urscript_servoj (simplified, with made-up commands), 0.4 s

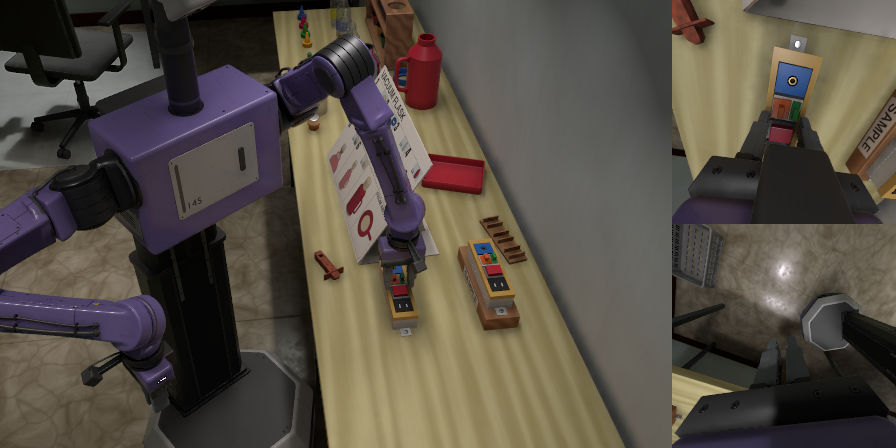R joints 107 89 65 134 53 102 104, 359 -321 142, 0 -1 -100, -100 0 0, 13. L joints 137 -11 -8 123 47 -23 113, 401 264 61, -1 0 -100, 57 82 0, 42. Torso joints 824. Base. Camera 1088 -561 1185, -55 50 -67, 68 74 0
right: servoj([1.8704, 1.5530, 1.1352, 2.3450, 0.9187, 1.7767, 1.8173])
right: rq_move(221)
left: servoj([2.3878, -0.1910, -0.1320, 2.1417, 0.8274, -0.3967, 1.9670])
left: rq_move(141)
set_torso([0.824])
set_base([0.000, 0.000, 0.0000])

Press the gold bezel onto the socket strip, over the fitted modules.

right: servoj([1.8693, 1.5353, 1.1345, 2.3329, 0.9254, 1.7733, 1.8233])
left: servoj([2.3077, -0.1609, -0.1296, 2.0967, 0.8254, -0.3503, 1.9354])
set_base([0.000, 0.000, -0.0001])
